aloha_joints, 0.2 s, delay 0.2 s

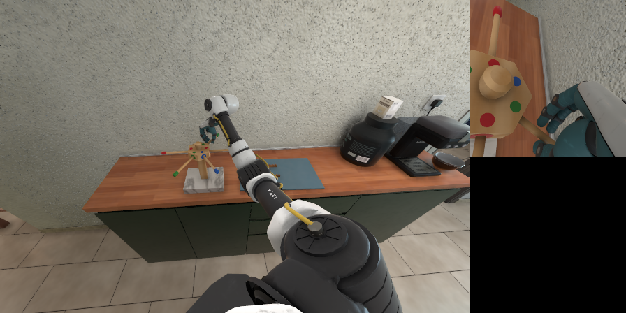R joints 51 29 72 39 -92 -28, 605 -424 217, 1 -4 -100, 93 37 -1, 16, tips 15 31 125, 24 62 125, 6 62 125, -10 40 64, -21 39 59. Torso joints 457. Base. Head -44 40. Camera 54 -64 659, 55 -53 -65, -69 -72 0
[0.892, 0.513, 1.253, 0.680, -1.598, -0.483, 0.17, 0.015, 0.031, 0.125, 0.024, 0.062, 0.125, 0.006, 0.062, 0.125, -0.010, 0.040, 0.064, -0.021, 0.039, 0.059, 0.457, 0.000, 0.000, 0.000, -0.768, 0.700]

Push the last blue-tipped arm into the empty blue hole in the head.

[0.937, 0.548, 1.257, 0.720, -1.668, -0.509, 0.17, 0.015, 0.031, 0.125, 0.024, 0.062, 0.125, 0.006, 0.062, 0.125, -0.010, 0.040, 0.066, -0.021, 0.039, 0.058, 0.457, 0.000, 0.000, 0.000, -0.768, 0.700]
